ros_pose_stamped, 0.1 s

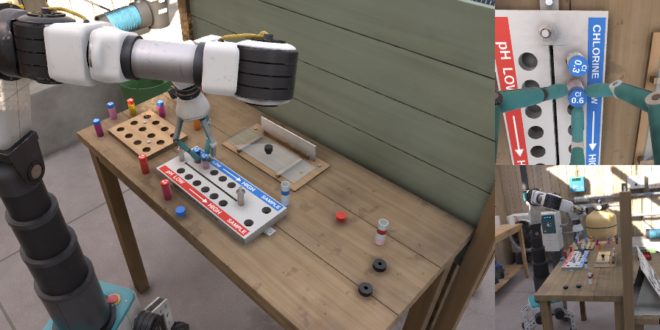R 292 -350 66, 9 -6 -99, 50 -86 10, 23, tips 0 -19 199, 15 9 199, -15 9 199. Base. Camera -569 -773 814, 73 25 -64, 30 -95 -4
pose: {position: {x: 0.2922, y: -0.3503, z: 0.0658}, orientation: {x: 0.964, y: 0.260, z: 0.034, w: 0.040}}
gripper: {position: 0.0229}
thumb: {thumb_x: 0.0000, thumb_y: -0.0191, thumb_z: 0.1988}
index: {index_x: 0.0151, index_y: 0.0087, index_z: 0.1989}
middle: {middle_x: -0.0147, middle_y: 0.0087, middle_z: 0.1987}
base: {forward: 0.0000, left: 0.0000, turn_left: 0.000}

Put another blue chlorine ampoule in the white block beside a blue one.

pose: {position: {x: 0.2984, y: -0.3366, z: 0.1107}, orientation: {x: 0.964, y: 0.260, z: 0.034, w: 0.041}}
gripper: {position: 0.0343}
thumb: {thumb_x: 0.0000, thumb_y: -0.0242, thumb_z: 0.1988}
index: {index_x: 0.0205, index_y: 0.0114, index_z: 0.1990}
middle: {middle_x: -0.0202, middle_y: 0.0114, middle_z: 0.1988}
base: {forward: 0.0001, left: 0.0002, turn_left: 0.000}
